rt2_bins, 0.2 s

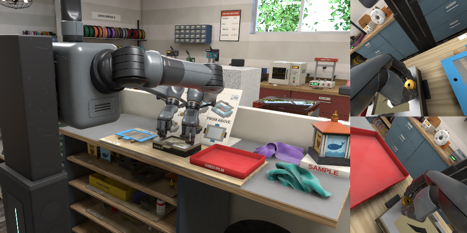R 513 -137 68, -2 2 -100, -91 -41 1, 18, tips 17 30 123, 25 66 124, 6 63 124, -13 41 57. L 507 20 68, 0 1 -100, 94 35 0, 18, tips 16 -30 123, 25 -65 124, 6 -64 124, -13 -42 57. Base. Camera -472 -839 473, 75 61 -24, 63 -77 2

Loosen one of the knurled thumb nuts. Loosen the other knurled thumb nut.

0 128 129 128 128 128 213 246 128 128 128 128 128 128 128 128 128 128 128 128 127 129 128 129 129 213 247 128 128 128 128 128 128 128 128 128 128 128 128 128 128 128
